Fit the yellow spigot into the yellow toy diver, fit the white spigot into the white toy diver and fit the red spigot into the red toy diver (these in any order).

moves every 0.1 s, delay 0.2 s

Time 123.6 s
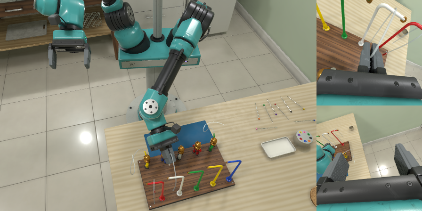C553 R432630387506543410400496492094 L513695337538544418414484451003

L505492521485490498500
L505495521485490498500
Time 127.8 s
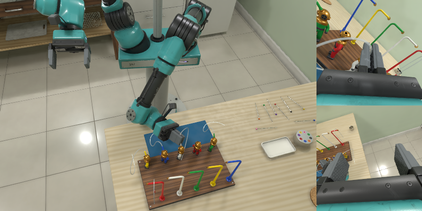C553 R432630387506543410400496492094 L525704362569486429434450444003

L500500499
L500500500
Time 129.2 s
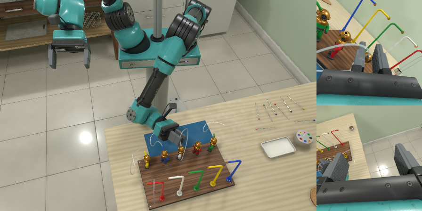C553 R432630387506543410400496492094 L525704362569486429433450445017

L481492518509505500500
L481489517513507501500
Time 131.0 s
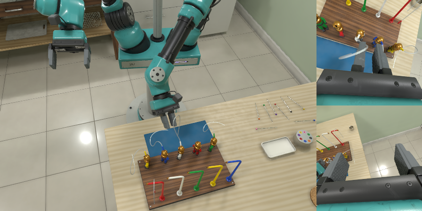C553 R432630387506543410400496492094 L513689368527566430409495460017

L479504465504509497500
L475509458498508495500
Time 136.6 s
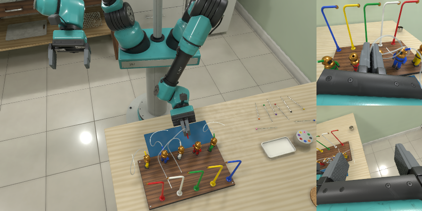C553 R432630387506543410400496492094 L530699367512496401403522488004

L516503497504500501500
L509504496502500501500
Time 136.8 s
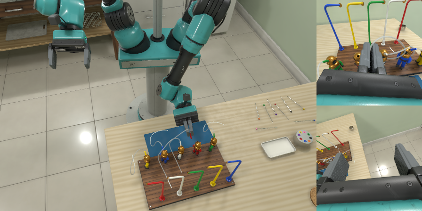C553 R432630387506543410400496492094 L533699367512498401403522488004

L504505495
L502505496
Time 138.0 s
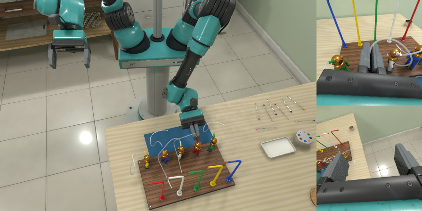C553 R432630388506543410400496492094 L539702364513504401403521488004

hold
hold
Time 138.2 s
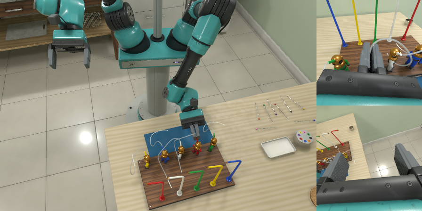C553 R432630387506543410400496492094 L539703363513506401403521488004

L500501497
L500501499
L500500500
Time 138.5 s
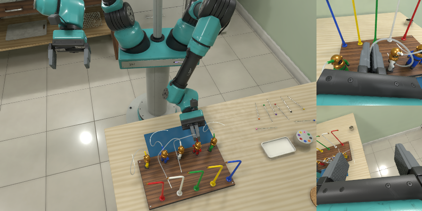C553 R432630387506543410400496492094 L540703363513506401403521488004

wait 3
L500500500499500500513
hold
hold
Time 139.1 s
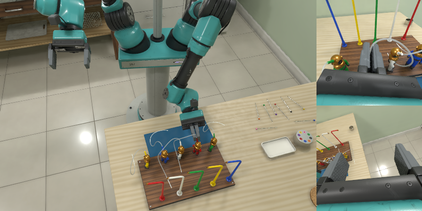C553 R432630387506543410400496492094 L540703363513506401403521489004

hold
L499499502501500500500
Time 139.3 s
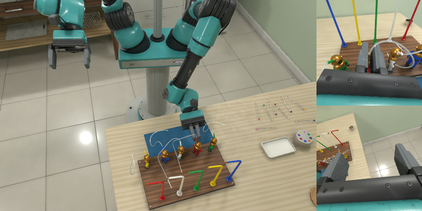C553 R432630387506543410400496492094 L540703363513505401403521488013

L498496514504500501500
L497492525507499502500
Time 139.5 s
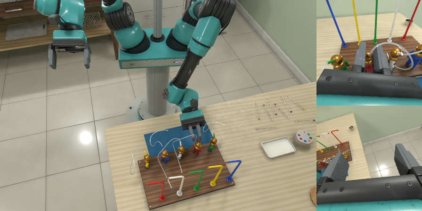C553 R432630387506543410400496492094 L540703363513505401403521488017

L496488526511499504500
L497488521515499505500
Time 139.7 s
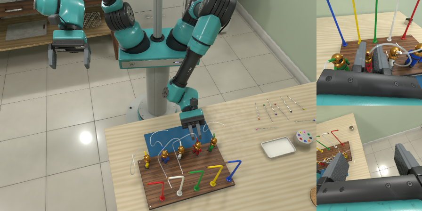C553 R432630387506543410400496492094 L539703364513506401403521489017

L497488515517498506500
L497489510517498506500
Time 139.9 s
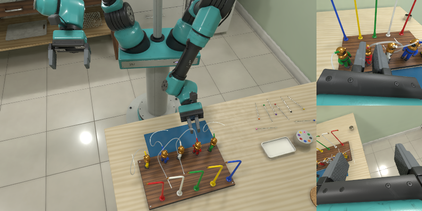C553 R432630387506543410400496492094 L538700372513516402402519490017

L497489507517499506500
L498490506517499505500
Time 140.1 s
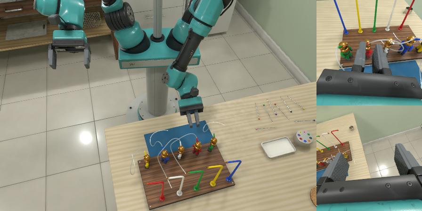C553 R432630387506543410400496492094 L538697375514528405402516490017

L498489506517499506500
L498489506517499506500
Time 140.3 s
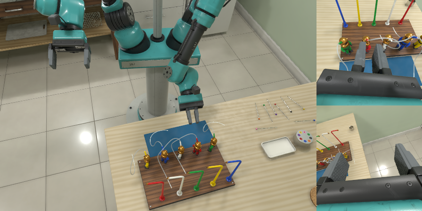C553 R432630387506543410400496492094 L537695377513541410401512491017

L497490505516499505500
L497490504516499505500
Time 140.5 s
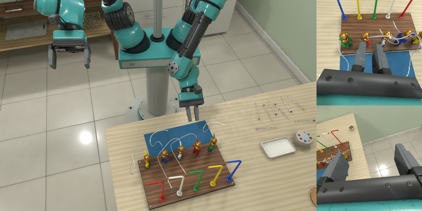C553 R432630387506543410400496492094 L537693378512552416401509491017

L498491505515499506500
L498490505514499506500
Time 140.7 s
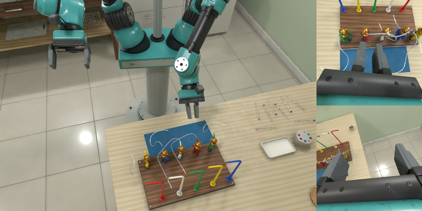C553 R432630387506543410400496492094 L536690380511562423401507491017

L498492503512499504500
L500495501507500502500
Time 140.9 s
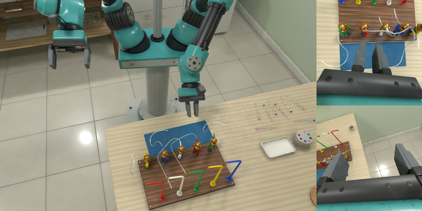C553 R432630387506543410400496492094 L535689381509569428401504491017

hold
hold
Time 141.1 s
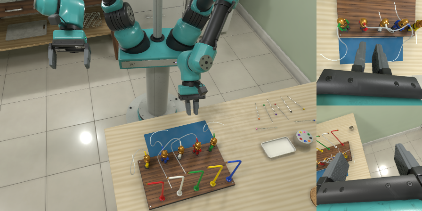C553 R432630387506543410400496492094 L534686382507577437401501490017

L500501500
hold
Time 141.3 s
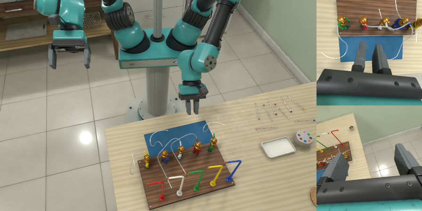C553 R432630387506543410400496492094 L535686382506579439400500490017

hold
hold
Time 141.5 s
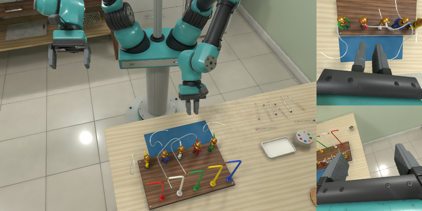C553 R432630387506543410400496492094 L535686382506579439400500490017

hold
hold
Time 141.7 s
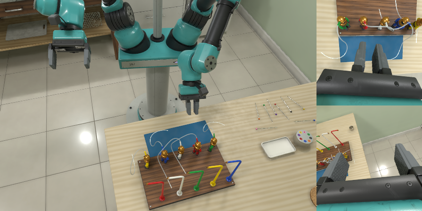C553 R432630387506543410400496492094 L535686382506579439400500490017

hold
hold
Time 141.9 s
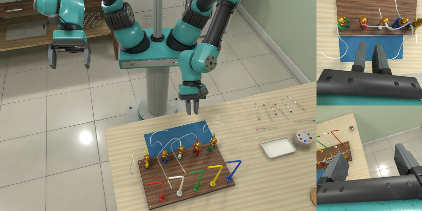C553 R432630387506543410400496492094 L535686382506579439400500490017

hold
hold
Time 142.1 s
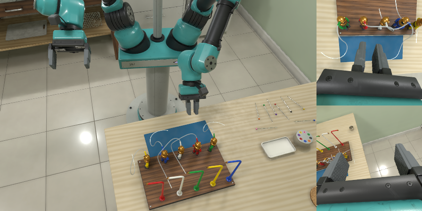C553 R432630387506543410400496492094 L535686382506579439400500490017

done
